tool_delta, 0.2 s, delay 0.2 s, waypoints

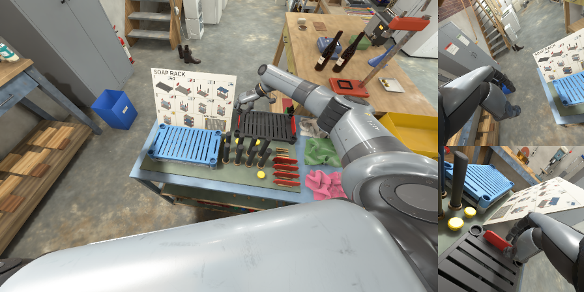R 129 596 574, -5 100 -1, -99 -5 10, 15, tips 17 31 124, 25 63 125, 6 62 125, -13 41 60. L -452 156 277, 0 100 0, 17 0 -99, 20, tips 17 -21 123, 26 -71 125, 6 -44 75, -13 -40 67. Base. Head -10 59. Camera 705, 0 86 52, 100 0 0

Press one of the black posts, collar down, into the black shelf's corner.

R501491496500500500504t500498500i501502500m500502500r500499505 L500500500500500500501t500500500i500500500m500500501r500500499 B500500500 E501500
